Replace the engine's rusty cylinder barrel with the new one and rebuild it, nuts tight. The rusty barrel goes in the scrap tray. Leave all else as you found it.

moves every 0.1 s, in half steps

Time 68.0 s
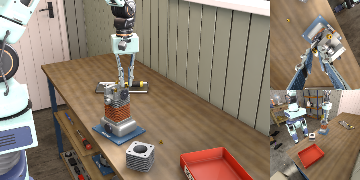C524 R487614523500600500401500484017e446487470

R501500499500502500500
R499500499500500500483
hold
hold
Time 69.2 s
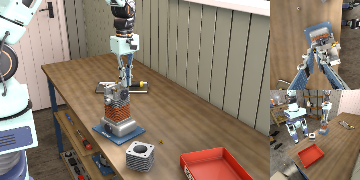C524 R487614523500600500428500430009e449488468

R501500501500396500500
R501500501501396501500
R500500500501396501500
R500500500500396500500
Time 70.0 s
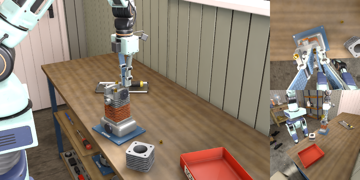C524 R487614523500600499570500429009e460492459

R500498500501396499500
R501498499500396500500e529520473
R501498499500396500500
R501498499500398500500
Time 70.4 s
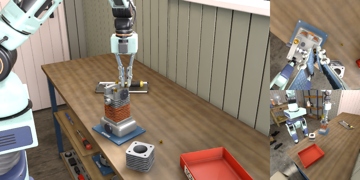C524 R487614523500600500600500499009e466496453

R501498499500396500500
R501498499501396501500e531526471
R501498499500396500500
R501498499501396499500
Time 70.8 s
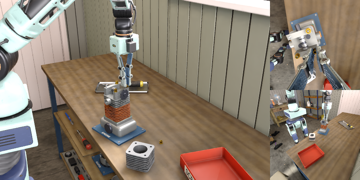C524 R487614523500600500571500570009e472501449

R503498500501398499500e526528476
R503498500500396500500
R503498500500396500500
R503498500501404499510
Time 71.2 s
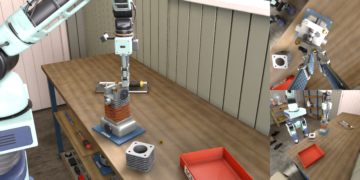C524 R487614523500600500502500600010e477507444

R503498500501440499508
R500500500500478500500
hold
hold
hold
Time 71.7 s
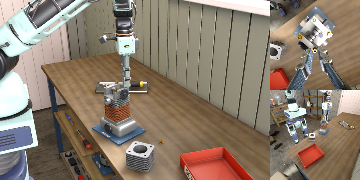C524 R487613523501600500484500599017e479509443

hold
hold
R499500499500546500500e494492503
R499500499500594500500
R500500500499610501500
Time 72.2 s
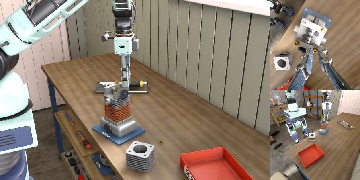C524 R487613523501600500528500596017e477507444

R499500501500610503500
R500500500500612500500e473470519
R501500499500612500500
R500500500500610500500
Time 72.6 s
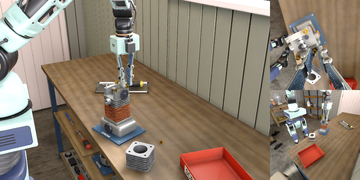C524 R487614523500600500590500543017e471500449

R500500500499610501500
R500500500499612501500e474478524
R500500500500610500500
R500500500500610500500
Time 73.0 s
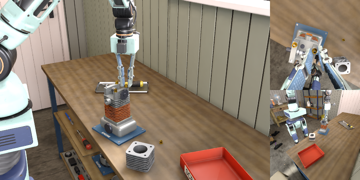C524 R487614523500600500592500462017e465494454

R500498500499612501500
R500498500499610501500e475486523
R500500500500610500500
R500500500500612500500
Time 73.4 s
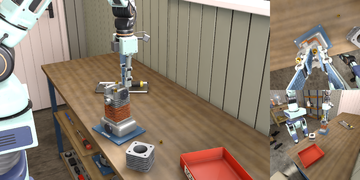C524 R487613523500600500533500406017e458491459

R499500501499610501500
R500500500497610500500e478492523
R500502500499610499500
R500500500500612500500
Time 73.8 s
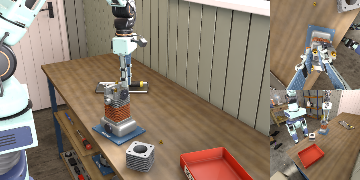C524 R487614523500600500452500412017e453489465

R500500500500604500500
R500500500500564500500
R500500500500522500500
hold
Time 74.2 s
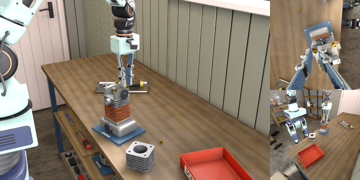C524 R487613523500600500422500438017e449487468

R500500500500498500483
hold
hold
hold
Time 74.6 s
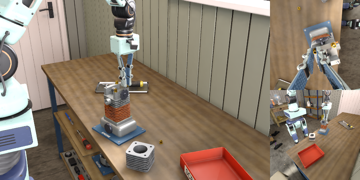C524 R487613523499600500422500437009e449487468

hold
hold
R501500501500494500500
R501500501500454500500
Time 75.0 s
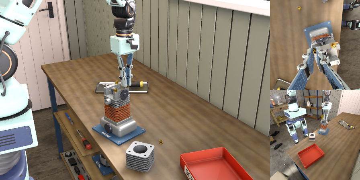C524 R487614523499600500426500432009e449488467

R501500501501412499500e522506480
R501498501501394499500
R500498500500390500500
R500498500500390500500
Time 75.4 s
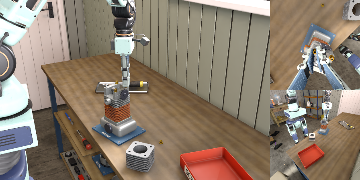C524 R487614523500600499496499400009e454489463

R500498500501390501500e529512473
R500498500501392501500
R500498500503390500500
R500498500501390499500e529516473
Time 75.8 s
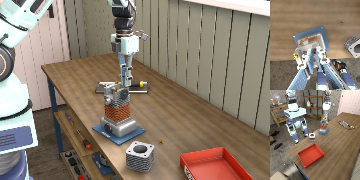C524 R487614523500600500571500429009e460492458

R500498500500390500500
R501498499500390500500
R501498499501390501500
R501498499501390501500
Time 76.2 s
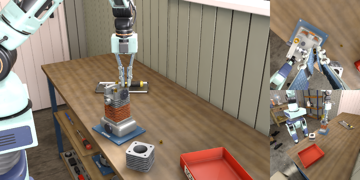C524 R487614523500600500600500505009e466496453

R501498499501392499500e531526471
R501498499501392499500
R501498499500390500500
R501498499500390500500
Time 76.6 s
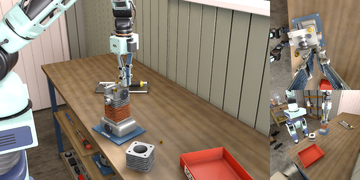C524 R487614523500600500565500576009e473502448

R503498500501392499500
R503498500501390499500e529534476
R503498500501390501500
R503498500501390501500
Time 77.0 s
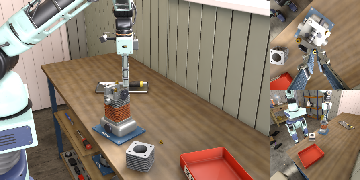C524 R487614523499600500488500599009e479509443

R503498500501390499500
R503498500501390499500e520534483
R503496500503398500500
R503494500503438500500
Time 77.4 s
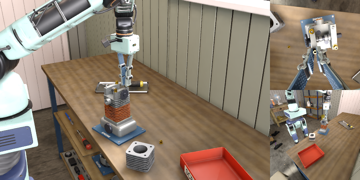C524 R487613523499600500423499564009e483516440

R501494501501478499500
R501496501
hold
hold
hold
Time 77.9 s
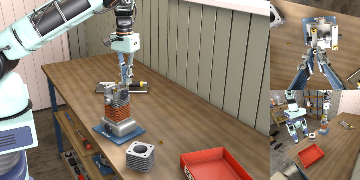C524 R487612523500600500420500560009e483516439

hold
R499502499
hold
R499500499
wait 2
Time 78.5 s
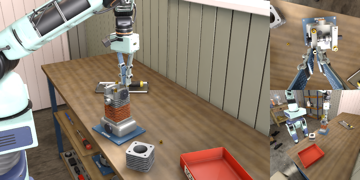C524 R487612523500600500420500561009e483516439

hold
R500496500
R500490500
R503482500500508500500
R507478498500520500500
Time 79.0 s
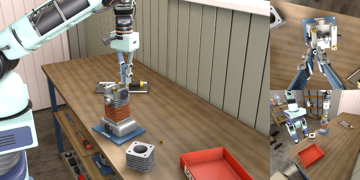C524 R487610523500600500422500562009e482515439

R514480494500536500500
R518486490499554501500e491486494
R525494488499570501500e493486496
R529500487500580500500e489482497
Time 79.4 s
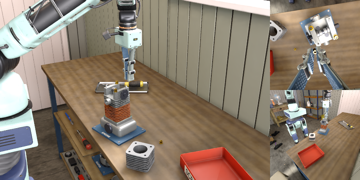C524 R491607521500600500452500588009e480511438

R529502487500582500500e486478500
R529500487500584500500e486480503
R529500487500584500500e487480504
R529504487499584499500e489482506
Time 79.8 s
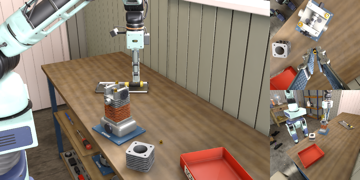C524 R498607518500600500513500599009e478507438

R529512487499584499500
R529522487500584500500
R529536487500584500500
R529548487500584500500
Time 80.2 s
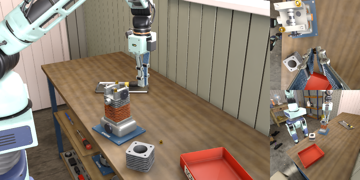C524 R504612515500600500569500572009e476505441

R528558488500584500500e509516520
R527564487500584500500e513522518
R528568485500586500500
R528566488500584500500
